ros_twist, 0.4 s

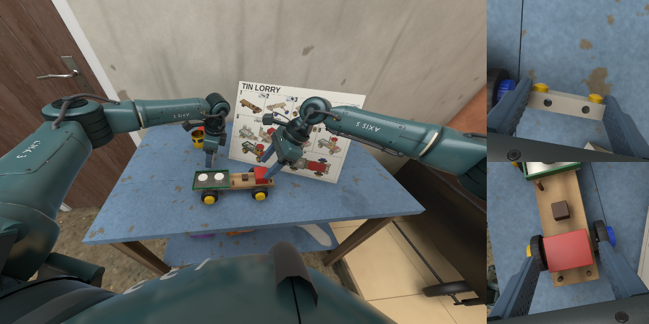R 471 26 105, -14 46 -87, 96 29 0, 62. L 528 242 51, -4 24 -97, 98 20 1, 71. Base. Head 13 44. Camera 109 18 467, 70 16 -69, 22 -98 0

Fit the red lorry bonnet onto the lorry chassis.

right_twist: {linear: {x: 0.045, y: -0.156, z: 0.051}, angular: {x: 0.14, y: -0.03, z: -0.76}}
right_gripper: {position: 0.062}
left_twist: {linear: {x: -0.005, y: -0.041, z: 0.151}, angular: {x: 0.01, y: 0.00, z: -1.34}}
left_gripper: {position: 0.060}
cmd_vel: {linear: {x: 0.000, y: 0.000}, angular: {z: 0.000}}
head: {pan: 0.00, tilt: 0.00}
